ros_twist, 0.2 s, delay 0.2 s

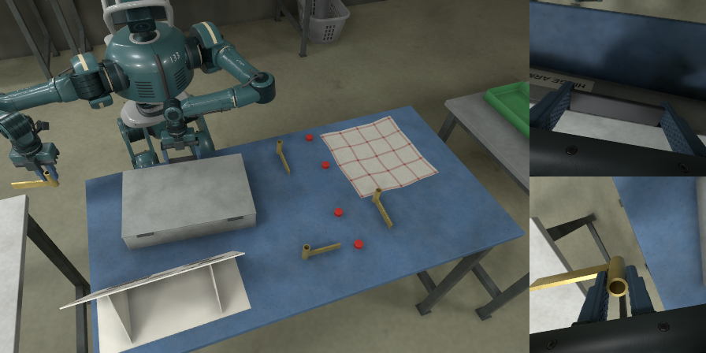R 279 -438 189, 0 0 -100, 38 92 0, 22. L 312 -33 76, 14 -5 -99, 31 95 -1, 100. Base. Camera 1223 -242 1075, -54 33 -77, 50 86 2

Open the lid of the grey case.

right_twist: {linear: {x: 0.000, y: 0.000, z: 0.000}, angular: {x: 0.00, y: 0.00, z: 0.00}}
right_gripper: {position: 0.000}
left_twist: {linear: {x: 0.015, y: -0.004, z: 0.136}, angular: {x: -0.07, y: -0.19, z: 0.02}}
left_gripper: {position: 0.090}
cmd_vel: {linear: {x: 0.000, y: 0.000}, angular: {z: 0.00}}
